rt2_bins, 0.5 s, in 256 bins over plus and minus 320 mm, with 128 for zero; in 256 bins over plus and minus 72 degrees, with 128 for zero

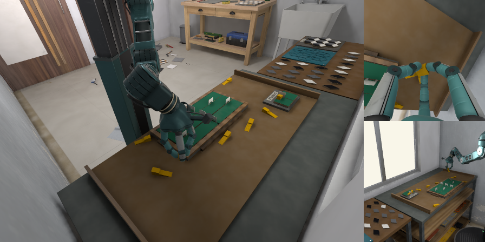R 392 -509 139, 15 -24 -96, -58 -81 11, 16, tips 0 -16 153, 12 7 151, -16 9 152. Base. Camera 521 -842 563, -26 72 -64, 96 28 -7

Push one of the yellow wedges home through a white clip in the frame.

0 127 182 122 146 131 88 254 128 128 128 128 128 128 128 128 128 128 128 128
